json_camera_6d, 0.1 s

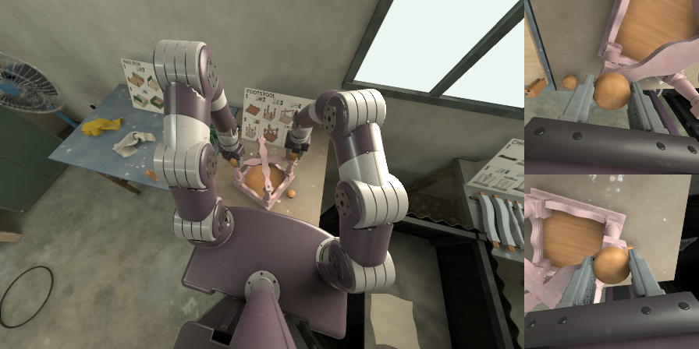R 143 -90 798, 0 45 89, 98 19 -9, 44. L -122 -59 783, 0 45 89, 89 41 -21, 45. Base. Camera 1675, 0 -45 -89
{"right": {"position": [0.143, -0.090, 0.798], "rotation": [0.213, -0.870, 0.444, 0.977, 0.191, -0.094], "gripper": 0.044}, "left": {"position": [-0.122, -0.059, 0.783], "rotation": [0.458, -0.792, 0.403, 0.889, 0.408, -0.209], "gripper": 0.045}, "base": [0.000, 0.000, 0.000]}

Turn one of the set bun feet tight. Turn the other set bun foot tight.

{"right": {"position": [0.144, -0.089, 0.799], "rotation": [0.630, -0.691, 0.354, 0.776, 0.563, -0.283], "gripper": 0.034}, "left": {"position": [-0.121, -0.059, 0.783], "rotation": [0.810, -0.522, 0.268, 0.587, 0.721, -0.368], "gripper": 0.034}, "base": [0.000, 0.000, 0.000]}
